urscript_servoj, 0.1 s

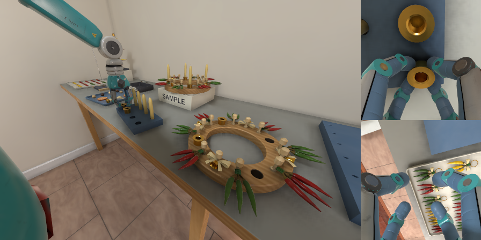R joints 85 87 -63 124 110 -94 119, 358 -321 245, -1 0 -100, 47 -88 -1, 40, tips 0 -27 123, 26 0 123, 0 27 123, -27 0 123. L joints 89 95 -120 96 -74 53 -145, 379 559 39, -1 0 -100, -90 -44 0, 22, tips 0 19 123, 18 0 124, 0 -17 124, -17 0 124. Torso joints 414. Base. Head 38 29. Camera 148 57 233, 69 55 -48, 62 -78 0
servoj([1.4911, 1.5267, -1.1072, 2.1671, 1.9225, -1.6381, 2.0837]) # right
rq_move(174) # right
set_thumb([0.000, -0.027, 0.123]) # right
set_index([0.026, 0.000, 0.123]) # right
set_middle([0.000, 0.027, 0.123]) # right
set_ring([-0.027, 0.000, 0.123]) # right
servoj([1.5578, 1.6519, -2.0965, 1.6734, -1.2935, 0.9324, -2.5273]) # left
rq_move(211) # left
set_thumb([0.000, 0.019, 0.123]) # left
set_index([0.018, 0.000, 0.124]) # left
set_middle([0.000, -0.017, 0.124]) # left
set_ring([-0.017, 0.000, 0.124]) # left
set_torso([0.414])
set_base([0.000, 0.000, 0.0000])
set_head([0.6716, 0.4985])

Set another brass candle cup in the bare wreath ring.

servoj([1.4907, 1.5281, -1.1069, 2.1683, 1.9229, -1.6375, 2.0833]) # right
set_index([0.027, 0.000, 0.123]) # right
servoj([1.5828, 1.6758, -2.0842, 1.6869, -1.2975, 0.9709, -2.5262]) # left
rq_move(247) # left
set_thumb([0.000, 0.006, 0.117]) # left
set_index([-0.001, 0.000, 0.114]) # left
set_middle([0.000, -0.001, 0.115]) # left
set_ring([0.001, 0.000, 0.114]) # left
set_base([0.000, 0.000, -0.0002])
